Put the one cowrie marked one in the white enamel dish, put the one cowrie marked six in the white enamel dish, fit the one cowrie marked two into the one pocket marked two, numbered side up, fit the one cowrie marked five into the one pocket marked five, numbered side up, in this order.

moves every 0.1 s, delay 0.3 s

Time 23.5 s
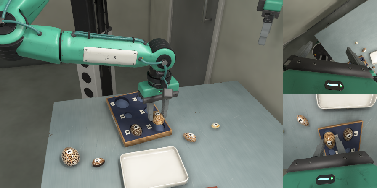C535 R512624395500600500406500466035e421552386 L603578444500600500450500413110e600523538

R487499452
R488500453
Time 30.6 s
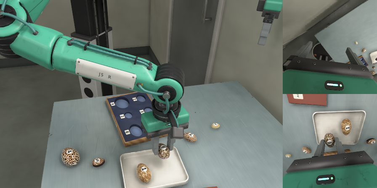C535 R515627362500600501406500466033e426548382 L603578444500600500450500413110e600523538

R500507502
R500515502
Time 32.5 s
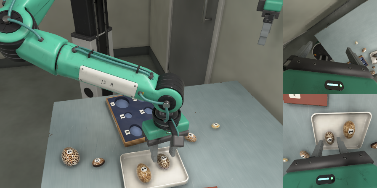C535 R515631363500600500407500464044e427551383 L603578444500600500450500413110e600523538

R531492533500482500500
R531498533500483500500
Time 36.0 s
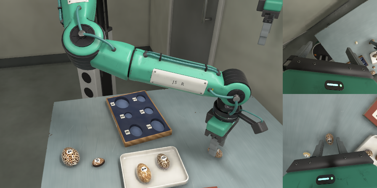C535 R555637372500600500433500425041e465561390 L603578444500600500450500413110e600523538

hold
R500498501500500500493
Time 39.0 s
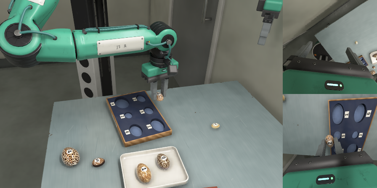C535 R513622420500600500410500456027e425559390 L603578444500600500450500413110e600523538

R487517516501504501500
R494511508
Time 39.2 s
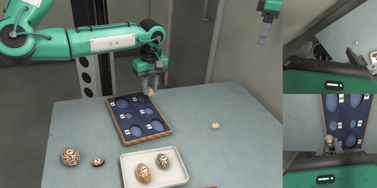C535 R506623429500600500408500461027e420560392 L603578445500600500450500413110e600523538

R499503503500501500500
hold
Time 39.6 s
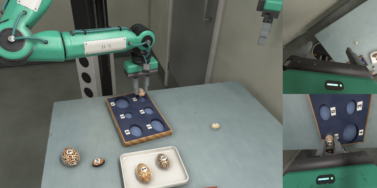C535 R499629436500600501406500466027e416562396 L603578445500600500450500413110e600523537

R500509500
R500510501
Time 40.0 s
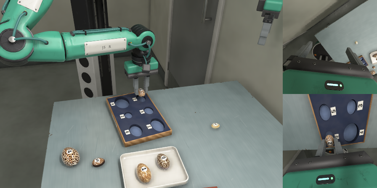C535 R500631436499600500406500467027e416563397 L603578445500600500450500413110e600523537

R500504501
R500502501
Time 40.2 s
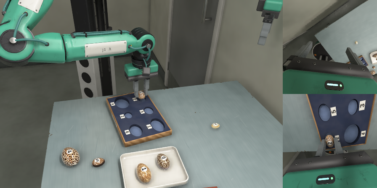C535 R500633436499600501406500467027e416564398 L603578444500600500450500413110e600523537

R500500501500500499510
R500500501500500499508
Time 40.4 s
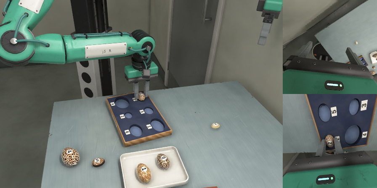C535 R500634436499600500406500466027e416564398 L603578444500600500450500413110e600523537

hold
hold
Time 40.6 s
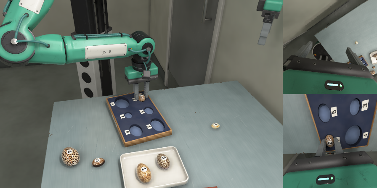C535 R500635436499600500406500466027e416564398 L603578444500600500450500413110e600523538

hold
hold
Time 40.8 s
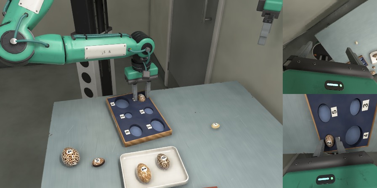C535 R500635436500600500406500466035e416564398 L603578444500600500450500413110e600523538

R499490502
R499480501499502500500
R498473497499508500500
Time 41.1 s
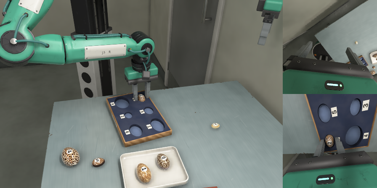C535 R500635436500600500406500466035e416564398 L603578444500600500450500413110e600523537

R496472491500515500500e496488491
R491477481500518501500
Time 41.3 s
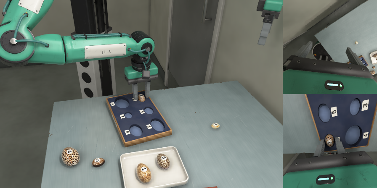C535 R500634436500600501406500466035e416564398 L603578444500600500450500413110e600523537

R488486473500519501503
R486494469500519500500
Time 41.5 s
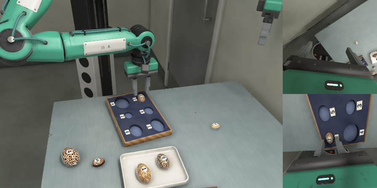C535 R499628435500600500404500472035e415562397 L603578444500600500450500413110e600523537

R485498467500518500500
R485499467500518500500
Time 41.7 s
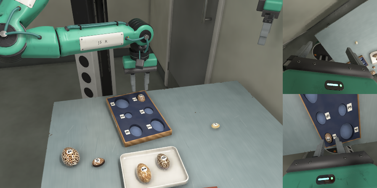C535 R498623431500600500401500485035e413558394 L603578445500600500450500413110e600523537

R486499468499519500500
R486499467499519500500
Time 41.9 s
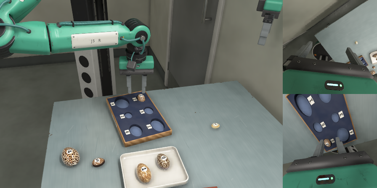C535 R495622424500600500400500500038e408553392 L603578444500600500450500413110e600523537

R485499467500519500503
R485499467500519500500
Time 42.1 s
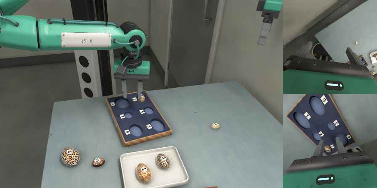C535 R492622416500600501401500514038e404546390 L603578444500600500450500413110e600523538

R485499468500518500500
R485499467499518500500
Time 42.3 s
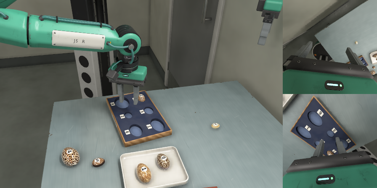C535 R489622409500600500404500528038e401541388 L603578445500600500450500413110e600523538

R486499467499519500500
R486499467500519500500
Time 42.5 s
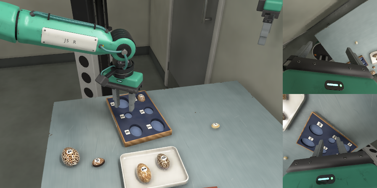C535 R485622401500600500409500542041e399534387 L603578444500600500450500413110e600523538

R485499468500518500500
R485499468500518501500
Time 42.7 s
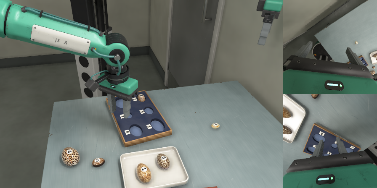C535 R482622394500600500416500554041e397528385 L603578444500600500450500413110e600523538

R485500467499519501500
R486503468499519500500
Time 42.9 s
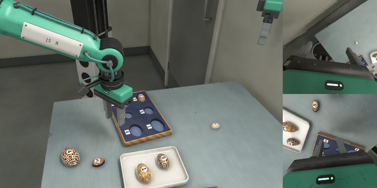C535 R478622384500600500427500569041e396520383 L603578444500600500450500413110e600523538

R486507469500518500500
R488511476500515500500
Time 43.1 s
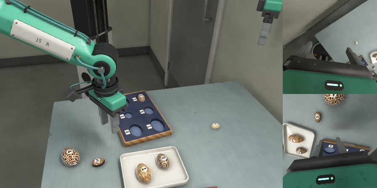C535 R476622378500600501435499576041e396517382 L603578444500600500450500413110e600523538

R491514483499513500500
R495509492499508500500
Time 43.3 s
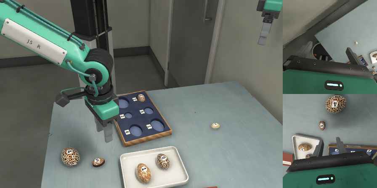C535 R472623369500600500450500587041e397514381 L603578444500600500450500413110e600523538

hold
hold
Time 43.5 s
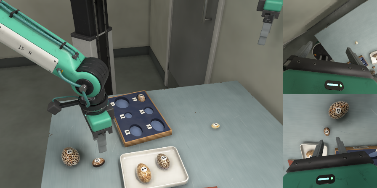C535 R470625365500600501458499591041e396515382 L603578444500600500450500413110e600523538

hold
R498508501
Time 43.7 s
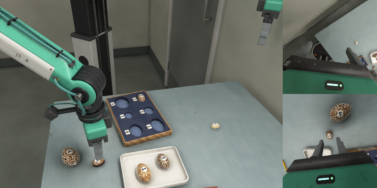C535 R469628362500600500464500593041e396518383 L603578444500600500450500413110e600523538

R497517501
R498519501
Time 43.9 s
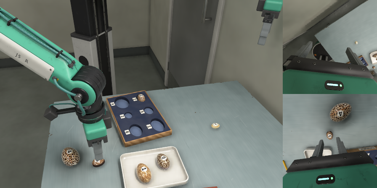C535 R469628362500600500465500594041e396518383 L603578444500600500450500413110e600523538

R499517501
R500513501
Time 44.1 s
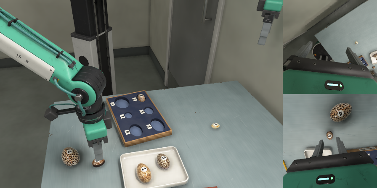C535 R469631362500600500465500594041e395523384 L603578445500600500450500413110e600523538

R499508502
R499503501
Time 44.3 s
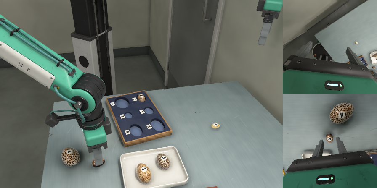C535 R468634362500600500465500594041e395526385 L603578444500600500450500413110e600523538

hold
hold
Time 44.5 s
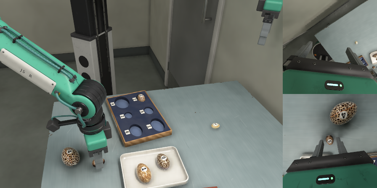C535 R468638362500600500465500594041e395529387 L603578444500600500450500413110e600523538

R500498501500500500493
hold
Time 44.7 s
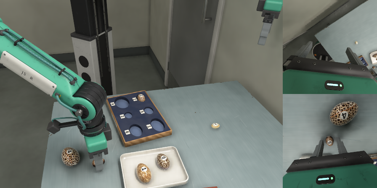C535 R468639362500600500465500594041e395530387 L603578444500600500450500413110e600523538

R500499501500500500493
hold
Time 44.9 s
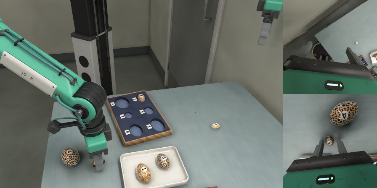C535 R468639362500600500465500594041e395531387 L603578445500600500450500413110e600523538

R499499502499500500493
hold
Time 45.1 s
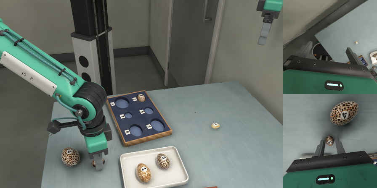C535 R468639362500600500465500593028e395531387 L603578444500600500450500413110e600523538

hold
R500498501500500500493
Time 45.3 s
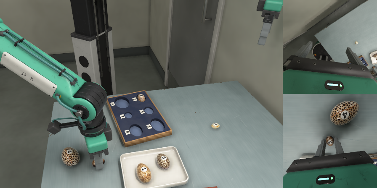C535 R468639362500600500465500593026e395531387 L603578444500600500450500413110e600523538

hold
R499499501
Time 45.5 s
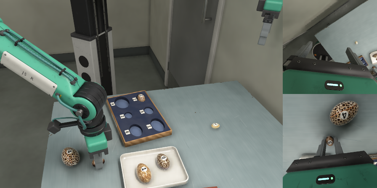C535 R468639362500600500464500593026e395531387 L603578444500600500450500413110e600523538

hold
hold
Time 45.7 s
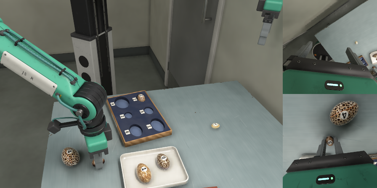C535 R468639362500600500464500593025e395531387 L603578444500600500450500413110e600523538

hold
R500492502
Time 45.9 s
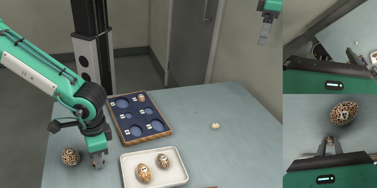C535 R468639362500600500465500593025e395531387 L603578444500600500450500413110e600523538

R500484502500499500500
R500475502500492500500
R500470503500485500500
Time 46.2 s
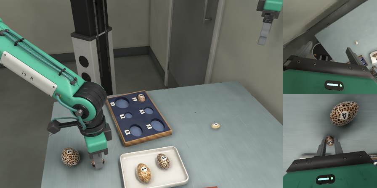C535 R468639362500600500464500593025e395531387 L603578444500600500450500413110e600523538

R505470509500482500500
R510475517501481500500
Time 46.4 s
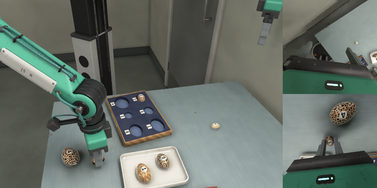C535 R468636362500600500464500593025e395527386 L603578444500600500450500413110e600523538

R514483523501481500500
R516490526500482500500
